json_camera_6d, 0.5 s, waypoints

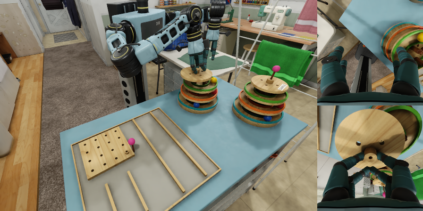R 193 -169 694, 31 81 50, 39 -58 71, 21, tips 18 -18 130, 19 20 131, -19 5 127, -19 -6 127. L 298 -307 887, 3 77 63, -23 62 -75, 112, tips 19 66 131, 19 -66 131, -19 -66 131, -19 66 131. Base. Camera 555, -3 -77 -63
{"right": {"position": [0.193, -0.169, 0.694], "rotation": [-0.866, 0.025, 0.500, 0.393, -0.584, 0.710], "gripper": 0.021, "thumb": [0.018, -0.018, 0.130], "index": [0.019, 0.020, 0.131], "middle": [-0.019, 0.005, 0.127], "ring": [-0.019, -0.006, 0.127]}, "left": {"position": [0.298, -0.307, 0.887], "rotation": [0.973, 0.120, -0.195, -0.227, 0.623, -0.749], "gripper": 0.112, "thumb": [0.019, 0.066, 0.131], "index": [0.019, -0.066, 0.131], "middle": [-0.019, -0.066, 0.131], "ring": [-0.019, 0.066, 0.131]}, "base": [0.000, 0.000, 0.000]}

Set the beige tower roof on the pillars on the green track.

{"right": {"position": [0.236, -0.197, 0.749], "rotation": [-0.865, 0.028, 0.501, 0.390, -0.590, 0.707], "gripper": 0.006, "thumb": [0.018, -0.004, 0.125], "index": [0.019, -0.004, 0.121], "middle": [-0.019, -0.005, 0.122], "ring": [-0.019, 0.004, 0.122]}, "left": {"position": [0.298, -0.307, 0.887], "rotation": [0.973, 0.120, -0.195, -0.227, 0.622, -0.749], "gripper": 0.112, "thumb": [0.019, 0.066, 0.131], "index": [0.019, -0.066, 0.131], "middle": [-0.019, -0.066, 0.131], "ring": [-0.019, 0.066, 0.131]}, "base": [0.000, 0.000, 0.000]}
